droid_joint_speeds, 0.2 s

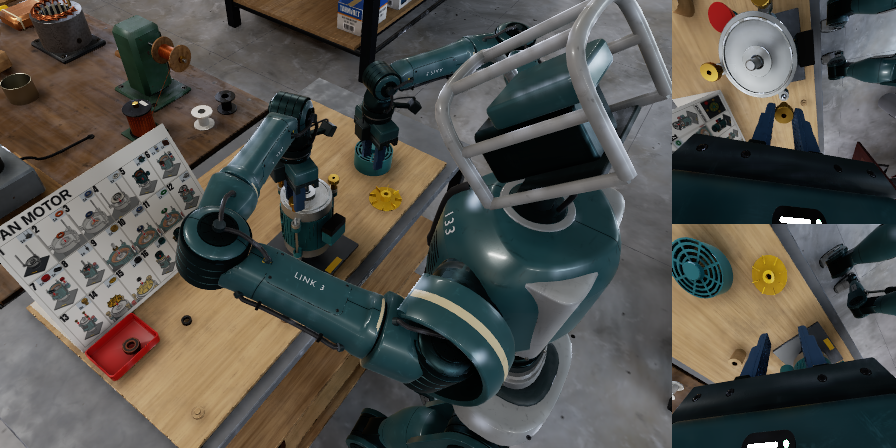R joints 104 54 -102 115 -84 86 -4, 414 -219 207, 1 0 -100, -90 44 -1, 39. L joints 109 21 -98 96 -73 87 139, 436 37 269, 1 0 -100, -91 42 -1, 25. Torso joints 416. Base. Camera -4 547 979, 36 -54 -76, -81 -58 3

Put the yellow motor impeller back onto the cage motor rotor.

[-0.26, 0.32, -0.12, 0.08, -0.32, -0.20, -2.24, 0.64, -0.01, 0.00, -0.01, 0.01, -0.01, -0.01, 0.00, 1.00, 0.007, 0.000, 0.000, 0.00]
